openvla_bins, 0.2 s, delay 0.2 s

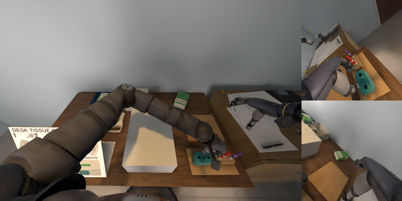R 410 68 464, -4 56 83, -23 -81 54, 96, tips 15 -12 123, 21 106 124, 4 106 125, -13 107 122, -28 104 102. L 290 257 495, 0 69 72, -100 1 0, 42, tips 15 -18 124, 24 -75 126, 6 -75 125, -10 -40 66, -22 -39 59. Base. Head 12 46. Camera 684, 0 -70 -72

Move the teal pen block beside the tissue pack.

128 128 128 128 128 128 255 128 128 128 128 128 128 128 128 128 128 128 128 128 128 128 129 141 143 128 128 128 114 128 128 128 128 128 128 128 128 128 128 128 128 128 128 128 128 128 128 128 128
